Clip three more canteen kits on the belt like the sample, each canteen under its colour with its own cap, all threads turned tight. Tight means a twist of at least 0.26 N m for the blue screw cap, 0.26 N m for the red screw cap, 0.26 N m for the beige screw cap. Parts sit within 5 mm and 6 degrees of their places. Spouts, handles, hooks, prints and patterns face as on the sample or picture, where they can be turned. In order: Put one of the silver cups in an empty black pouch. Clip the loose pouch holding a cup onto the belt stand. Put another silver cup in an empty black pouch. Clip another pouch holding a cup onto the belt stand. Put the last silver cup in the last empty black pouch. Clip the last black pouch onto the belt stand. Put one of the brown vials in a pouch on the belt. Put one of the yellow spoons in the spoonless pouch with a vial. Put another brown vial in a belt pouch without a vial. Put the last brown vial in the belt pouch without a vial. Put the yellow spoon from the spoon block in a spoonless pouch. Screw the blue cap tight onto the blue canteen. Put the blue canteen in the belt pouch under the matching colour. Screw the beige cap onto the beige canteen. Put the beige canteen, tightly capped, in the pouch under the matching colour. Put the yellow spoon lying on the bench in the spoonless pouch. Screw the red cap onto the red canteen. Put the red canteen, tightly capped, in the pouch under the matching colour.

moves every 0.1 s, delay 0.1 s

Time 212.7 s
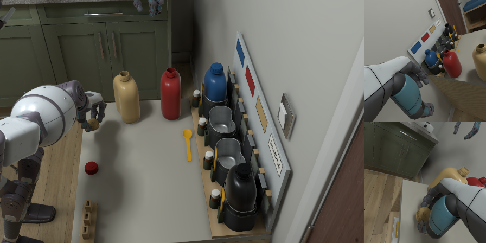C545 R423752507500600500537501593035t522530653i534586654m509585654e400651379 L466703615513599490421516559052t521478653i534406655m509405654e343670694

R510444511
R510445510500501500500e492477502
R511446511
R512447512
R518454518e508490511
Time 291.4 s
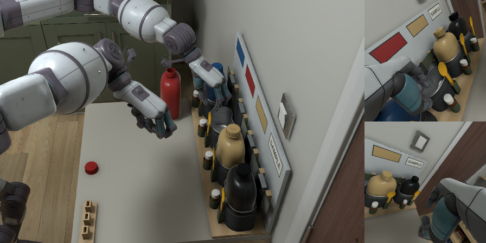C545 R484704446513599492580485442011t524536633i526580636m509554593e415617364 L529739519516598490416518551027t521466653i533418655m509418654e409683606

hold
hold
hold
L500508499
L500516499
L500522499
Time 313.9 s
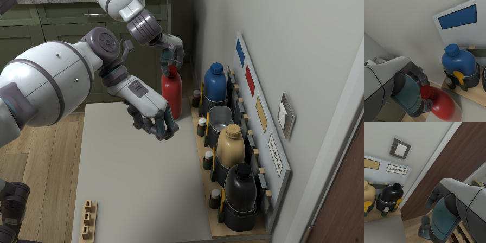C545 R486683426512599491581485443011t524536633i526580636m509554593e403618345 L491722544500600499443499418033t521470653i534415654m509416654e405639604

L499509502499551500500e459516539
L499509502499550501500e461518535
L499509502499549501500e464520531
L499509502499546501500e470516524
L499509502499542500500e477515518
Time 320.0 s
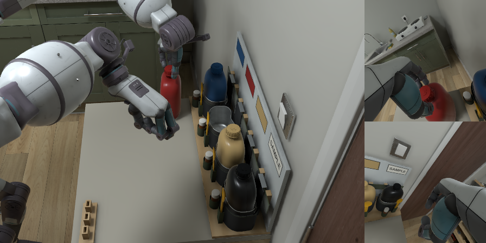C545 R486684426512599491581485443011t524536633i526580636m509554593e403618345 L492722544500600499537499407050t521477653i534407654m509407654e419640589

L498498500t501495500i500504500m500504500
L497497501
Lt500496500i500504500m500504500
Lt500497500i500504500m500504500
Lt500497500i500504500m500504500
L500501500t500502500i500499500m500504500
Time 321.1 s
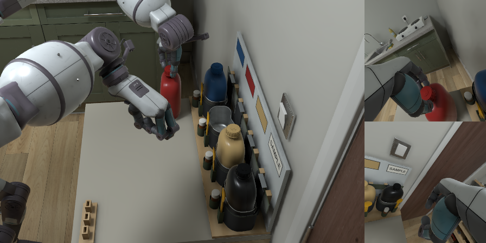C545 R486684426512599491581485443011t524536633i526580636m509554593e403618345 L491721544500600499537499407036t522471653i533414655m509415654e419640589

L500511500500515500500t503464488i498519495m499516494
L500511500500524500500e492497510
L500511500499531500500e487496516
L500511501499539500500e481498524
L500511501499546501500e475501531
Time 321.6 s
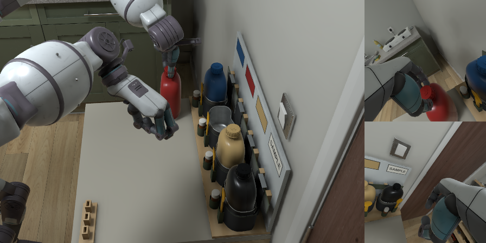C545 R485683426512599491581485443011t524536633i526580636m509554593e403618345 L491722544501600499508499400034t522469653i534413655m508416653e415638593

L499511502499549501500e470502535
L499511501499549500500e466510540
L499511501499549500500e463524545
L499511501499549500500
L499511502499549501500
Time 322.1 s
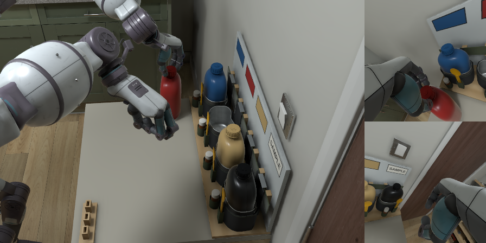C545 R485683426512599491581485443011t524536633i526580636m509554593e403618345 L491722544500600499434500425034t522469653i534413655m508416653e400640609

L499511502499549501500e461521535
L499511502499547501500e465519529
L499511502499545500500e470516523
L500511502499542500500e477514517
L500511503499539501500e484509511
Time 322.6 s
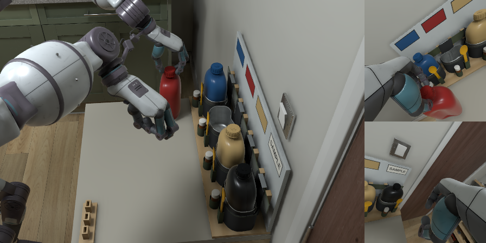C545 R485683426512599491581485443011t524536633i526580636m509554593e403618345 L491722544500600500400500496034t522469653i534413655m508416653e383649624

L500511503499537502500
L501511503499535501500
L501511503499534501500
R502501501 L501511502499534501500e507523500
L501511502499536501500e512529498
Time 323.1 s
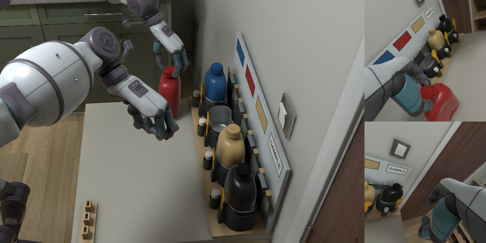C545 R486683426512599491581485443011t524536633i526580636m509554593e403618345 L491721544501600499417502556034t522469653i534413655m508416653e379653627

L501511502500537501500
L501511502500537501500
L501511501500535501500
L501511502500530501500
L501510502501523500500
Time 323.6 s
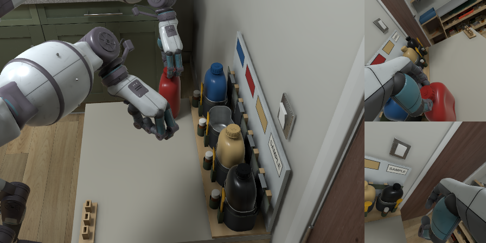C545 R486683426512599491581485443011t524536633i526580636m509554593e403618345 L491721545501600498464502593034t522469653i534414655m508416653e387662624

L500508502501514500500
L500504502501507500500t503468489i498517495m500515495e504497497
L500502502t501485496i499508498m500507498
L500500501t500501500i500500501m500501500
Li500499500m499500500
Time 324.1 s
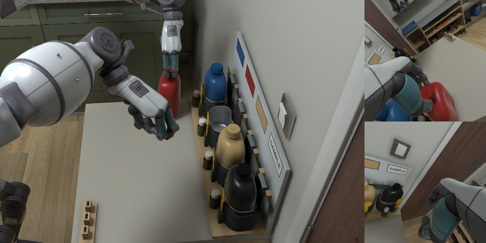C545 R486684426512599491581485443011t524536633i526580636m509554593e403619345 L491721545502600499486502599034t522469653i534413654m509415654e391663621

Lm500499500
L500501501t500499500i500499500
Lt500501500i500498500m500498500
Lt500506500i500494500m500494500
Lt500510500i500491500m500489500
Li500493500m501491500
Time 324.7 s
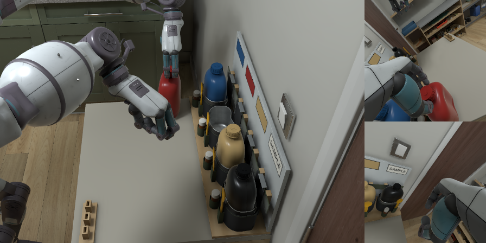C545 R486684426512599491581485443011t524536633i526580636m509554593e403618345 L491721545502600499486501599046t521475653i534407655m508410654e391663621

L500500500500499500500t500504500i500498500m501496500
L500500499500495500500
L500499499500488500500
L500499500500479500500
L499499501500471500500
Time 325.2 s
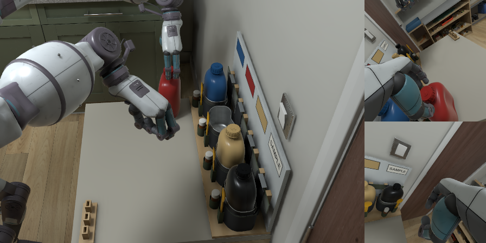C545 R486684426512599491581485443011t524536633i526580636m509554593e403618345 L491721545501600499476501597057t521481653i534403655m509403654e390663622

L499499500499466500500e477493515
L499500500499464499500
L500499499499464499500
L499502499500465499500e487491506
L500500499500465499500
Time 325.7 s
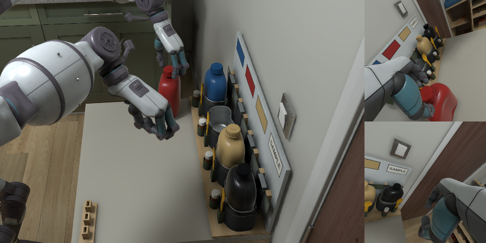C545 R486684426512599491581485443011t524536633i526580636m509554593e403618345 L491721545501600499426501567057t521481653i534403655m509403654e380660627

L499500499500465499500
L499500499500464500500e502505500
L500500499500462499500e508513498
Re500501500 L501500499500459499500t500496500i500503499m500503500e515520494
L501500499500455499500t500495500i499502500m500501500
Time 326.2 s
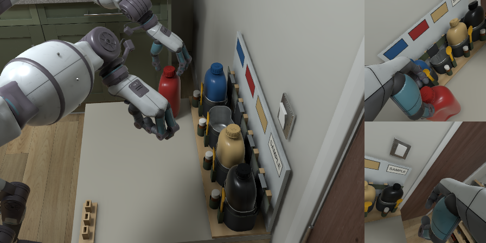C545 R486683426512599491581485443011t524536633i526580636m509554593e403618345 L490721545501600498401501511057t521481653i534404655m509403654e379660628

L500500499500454500500t501485498i499507499m500506499
L500499499501457500500t500499500i500501500m500502500
L500500499501465501500
L501501499502473501500m500499501
L500501500502482502500
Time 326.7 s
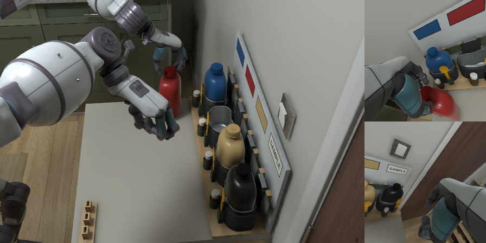C545 R486684426512599491581485443011t524536633i526580636m509554593e403618345 L491721544502600498417500445048t521476653i534407654m509407654e392663621

hold
hold
L500500500
hold
Lt500498500i500501500m500502500
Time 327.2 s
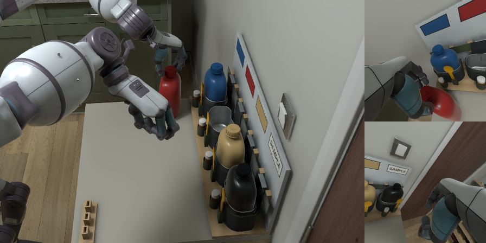C545 R486684426512599491581485443011t524536633i526580636m509554593e403618345 L490722544500600499423500436049t521477653i534407654m509407655e397662617

L501500500t500495500i500504500m500505500
L501499500t500495500m500505500
L501499500t500496500i500504500m500505500
Lt500496500i500504500m500505500
Lt500501500i500504500m500502500
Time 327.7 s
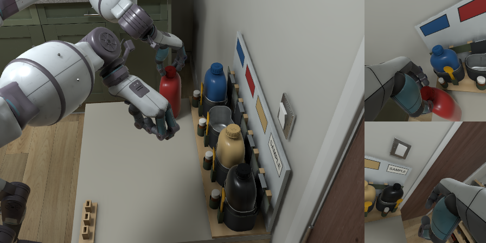C545 R486684426512599491581485443011t524536633i526580636m509554593e403618345 L491721544500600499423500436040t522472653i534411654m509413655e397662617

L500501500i500501500m500500499
Lt501488498i499504499m499506498
Lt502473493i499510498m499512496
L500502500t504462488i498516496m499518494
L500505500i498517496
L500507500500505501500t503465488i498518495
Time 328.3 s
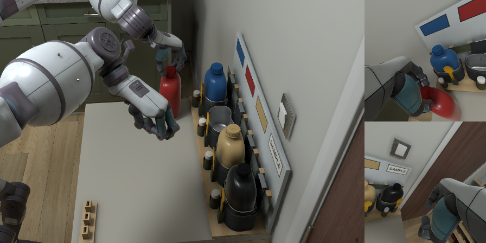C545 R486684426512599491581485443011t524536633i526580636m509554593e403618345 L491722544500600499423500436034t522469653i534414654m509415654e397662617

L500509500500512501500
L500510501500522501500
L500510501500530501500e477504517
L500510502500538501500e470503521
L500510502499544501500
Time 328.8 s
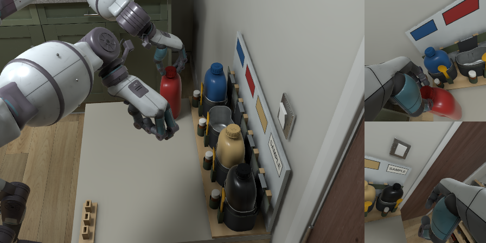C545 R486684426512599491581485443011t524536633i526580636m509554593e403618345 L491722544500600500409500458034t523469653i534414654m508415654e391664621

L500510502499545501500
L500510502499543501500e478503514
L500510502499541501500e485500509
L500509502499539501500
L500509502499538501500
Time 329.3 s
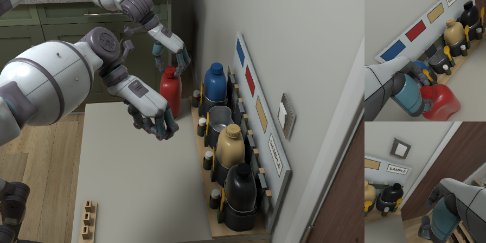C545 R486684426512599491581485443011t524536633i526580636m509554593e403618345 L491722545501600500404501529033t523468652i534414654m508415654e380664628

L501510502499537502500
L501510501500537502500
L501510501500539502500
L501510501500541501500
L501510501500542501500
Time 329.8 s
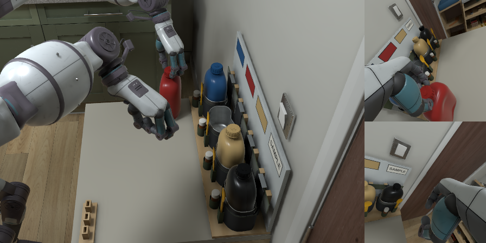C545 R486683426512599491581485443011t524536633i526580636m509554593e403618345 L491722545501600500441501581033t523468653i534414654m508415654e383667626

L501509501500540502500
L501510501500536502500e528506480
L501513500500528501500
L500515500500520500500
L500515501501511500500
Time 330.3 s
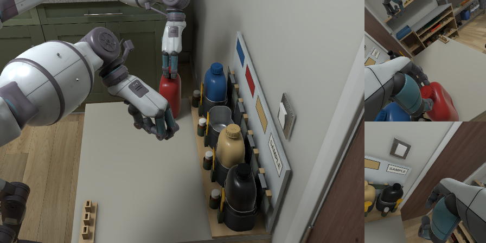C545 R486684426512599491581485443011t524536633i526580636m509554593e403618345 L491722545501600498499502600033t523469653i534414654m508415654e395670619

hold
hold
L501522500501506501500
L501528499501512501500
L501528499501518501500
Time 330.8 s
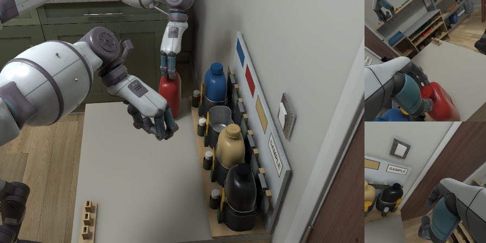C545 R485683426512599491581485443011t524536633i526580636m509554593e403618345 L491722545502600499511501599033t523469652i534414654m508416654e398671617

L501528500501520502500
L502528501501521502500e516506485
L502528501501521502500
L502527501501521502500
L502527501501521502500
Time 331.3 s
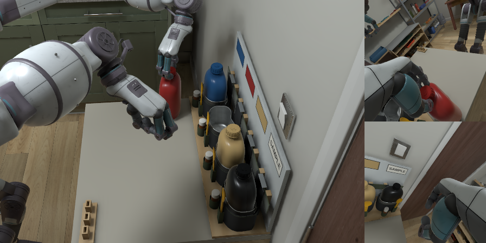C545 R485683426512599491581485443011t524536633i526580636m509554593e403618345 L491723544503600499542500591033t523470652i534415653m508417653e406671610

L502527501501521502500
L502527501501521502500e514506484
L502527501501521502500e514505484
L502527501501521501500e513506485
L502527501501521502500e513508484
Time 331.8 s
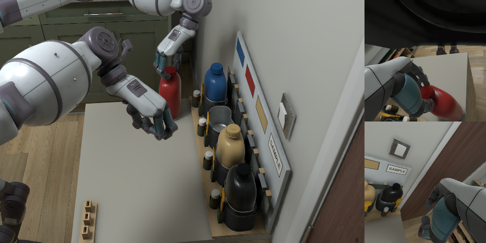C545 R485683426512599491581485443011t524536633i526580636m509554593e403618345 L491723544502600498570499571033t526470652i534415653m508418652e413671603

L502527501501521502500e513508484
L502527501501521502500e510507486
L502527502500521501500e508507489
L502527502500517501500e507504491
L502527503501512502500e506502492
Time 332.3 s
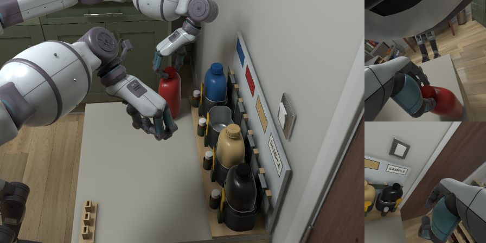C545 R485683425512599491581485443011t524536633i526580636m509554593e403618345 L491723543502600498590499543033t529470652i534415653m508419652e419670596

L502527503501508502500e503500495
L503527503500508501500e504500495
L503527503500508501500e504501495
L503527503500508501500e504500495
L502527503501508501500e503500496
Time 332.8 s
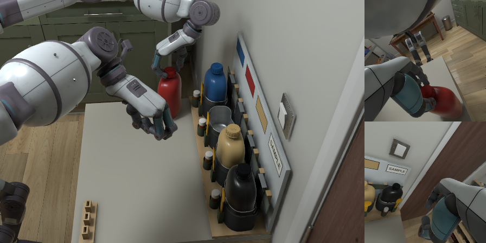C545 R485683425512599491581485443011t524536633i526580636m509554593e403618345 L491723543502600498596499529032t530469652i534414653m508419652e421666594

L502527503500508501500e502500497
L503527503500508501500e504500495
L503527503500508501500e504501495
L503527503500508501500e502500496
L503527503500509501500e502500496
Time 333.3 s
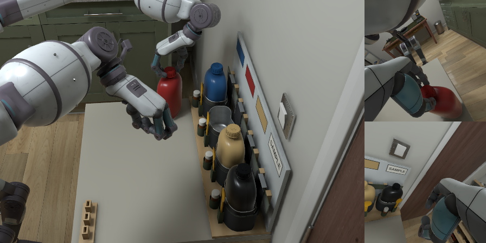C545 R485683425512599491581485443011t524536633i526580636m509554593e403618345 L491723543502600498598499518032t531469652i533414653m508419652e422662591

L503527503500513501500e503502495
L502527503500518501500e504498493
L503527502500521501500e505495491
L503527502500521501500e505494491
L502527502501519501500e504502494
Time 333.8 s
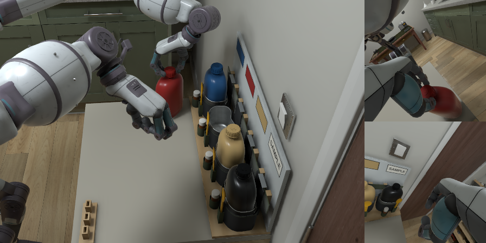C545 R485683425512599491581485443011t524536633i526580636m509554593e403618345 L491723543501600498600498496032t531469652i534414653m508419652e423656589

L502527502500516501500e503506497
L503527502500510501500
hold
L503527503500502501500
hold
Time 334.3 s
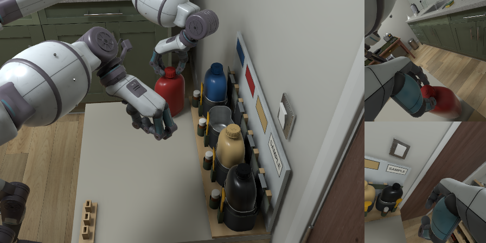C545 R485683425512599491581485443011t524536633i526580636m509554593e403618345 L491723543501600499597498475032t531469652i533414653m508419652e424654587

hold
L503520502e501499499
L502513502e499492498
L502506501e500490497
L501499500500500500500e498492500
L499494499
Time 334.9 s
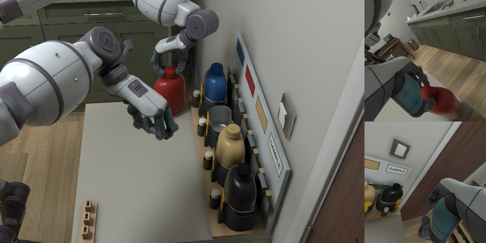C545 R486683426512599491581485443011t524536633i526580636m509554593e403618345 L491723543501600499597499475033t528469652i534414654m508417653e424650586

L498489499
L499490499t500471492i498514497m500514495
Lt500476494i498512498m500512496
L500500499t501473493i498513497m500513495
Lt501469490i498515496m500514494
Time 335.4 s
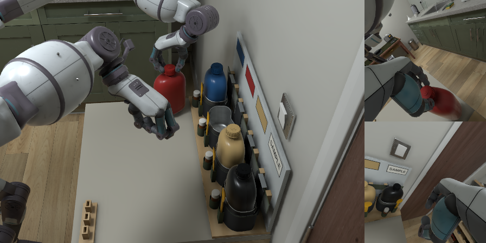C545 R486683426512599491581485443011t524536633i526580636m509554593e403618345 L491719543501600499597498475034t526470653i534414654m508416654e423648586

Lt502466489i498516496m500516494
Lt502464488i498517495m500517493
hold
hold
hold
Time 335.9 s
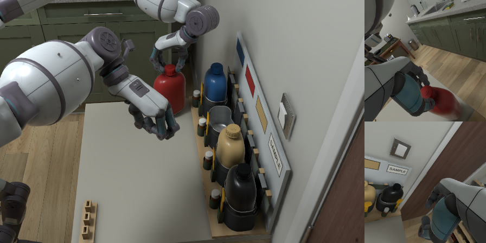C545 R486683426512599491581485443011t524536633i526580636m509554593e403618345 L491719542501600499597499475033t527469653i534414654m509417654e423648586

hold
L500491500500499500500
L501482499500497500500t503465487e498491499
L503476498500492500500e499487496
L504478495500487500500e501489494
L506478494500483500500e500491495
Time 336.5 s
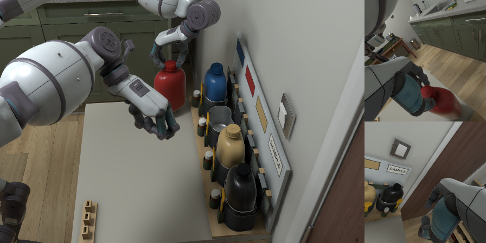C545 R486683426512599491581485443011t524536633i526580636m509554593e403618345 L492714542501600499598498479033t529468653i534413654m509417654e423645585

L508477494499481500500t500466488i497519495e502494495
L508478494499480500500e502494495
L508478494499479500500e501494496
L508477494500479500500e501494496
L508475494500479500500e500493497
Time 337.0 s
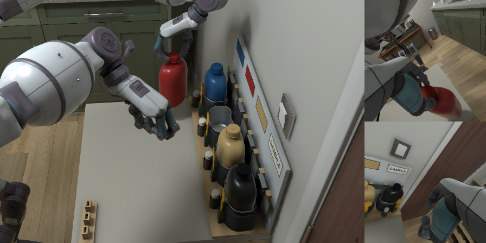C545 R486684426512599491581485443011t524536633i526580636m509554593e403618345 L495702539501600499599499512033t530468653i534413654m509417654e423641583

L508476494500480500500e498492498
L507477494499480500500e498493500
L508477494499479500500e496492501
L508476494499479500500
L508477494500479500500
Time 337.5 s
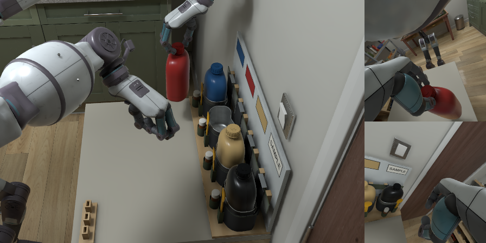C545 R486684426512599491581485443011t524536633i526580636m509554593e403618345 L499690536501600499589500546033t530468653i534413654m509417654e423638582

L507479494500480500500
L507481494500480500500
L507483494499480500500e494492505
L508484495499479500500e493491506
L508485495499479499500
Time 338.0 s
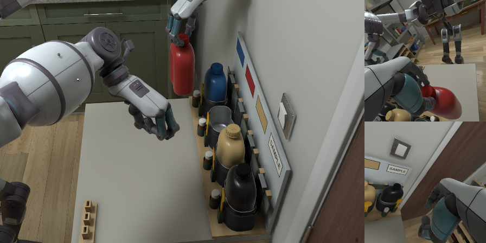C545 R486684426512599491581485443011t524536633i526580636m509554593e403618345 L503680533500600499567501574033t530468653i534413654m509417654e421634583

L508488494500480499500e494501510
L507491494500480500500e493505512
L508493494499479500500e494506513
L508493494499479500500e493507514
L508496494499480499500
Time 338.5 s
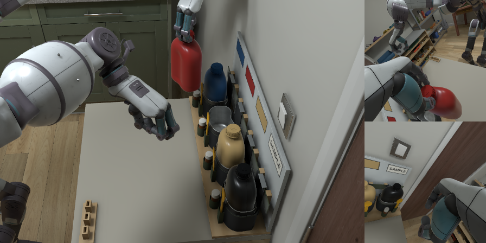C545 R486684426512599491581485443011t524536633i526580636m509554593e403618345 L507674530500600499536501593033t530468653i534413654m509417654e418634587

L507498494499480500500
L507498494500480500500
L507499494500479500500
L507500494500479499500e488493512
L507500494499479499500e488491511
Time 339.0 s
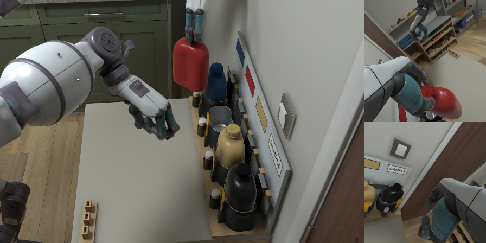C545 R486684426512599491581485443011t524536633i526580636m509554593e403618345 L511673528499600499501501600033t530468653i534413654m509417654e414635592

L507499494499480499500e489490509
L508500494500480499500
L508500494500480499500
L507501494500479500500
L507500494499479500500
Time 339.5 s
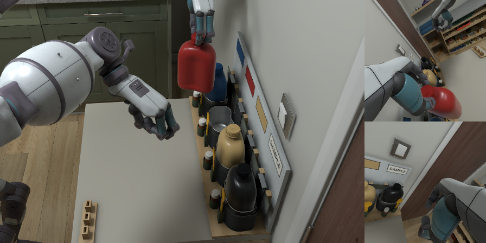C545 R486684426512599491581485443011t524536633i526580636m509554593e403618345 L515673524500600498466502594033t530468653i534413654m509417654e409630596

L507499494500479499500e493495505
L507500494500480499500
L508500493500480499500
L508500493500480500500e496493500
L507500493500479500500e498494499
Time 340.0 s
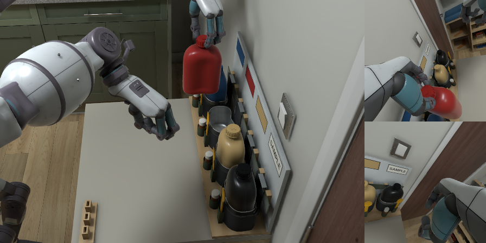C545 R486684426512599491581485443011t524536633i526580636m509554593e403618345 L519673522500600498435502576033t530468653i534413654m509417654e406627597

L507500494500479500500e500500500
L508501494500479499500e501497497
L508502494500480499500e503499496
L508501493500480499500e503496494
L507501493500480500500e505495491
